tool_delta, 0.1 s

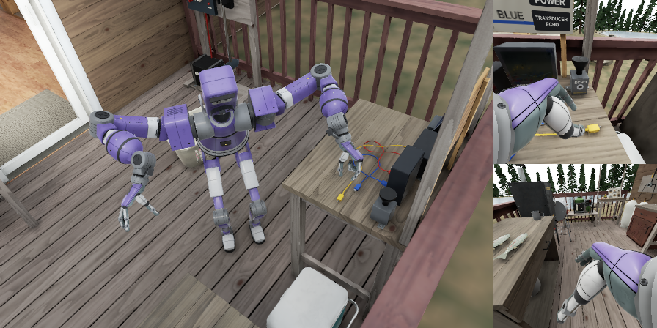R -496 1102 806, 31 82 -49, -85 0 -53, 96, tips 15 -12 123, 21 106 124, 4 106 125, -13 107 122. L 299 1167 1019, -30 82 -49, -85 0 52, 21, tips 15 -22 125, 15 -72 125, 6 -44 74, -10 -40 66. Base. Camera 1256, -7 72 69, 100 10 0

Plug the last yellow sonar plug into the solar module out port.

Rt500500500i500500500r500500500 L487501517500500500499t500500500i500500500m500500500r500500500
